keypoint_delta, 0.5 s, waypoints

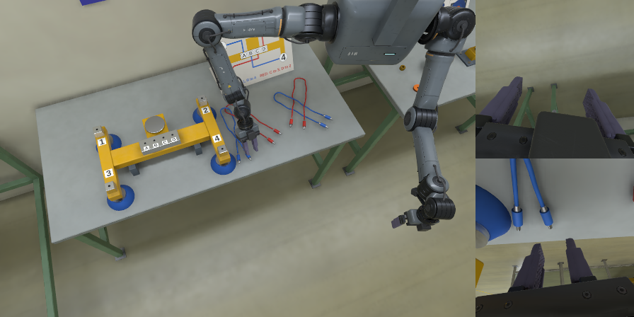R 75 1263 648, 21 86 -47, 88 4 47, 34. L 671 1199 297, 0 100 0, -100 0 -1, 94. Base. Camera 1335, 1 90 43, 100 -1 0

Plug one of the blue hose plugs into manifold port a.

R478499503511504508509499512 L501500500 B500500500
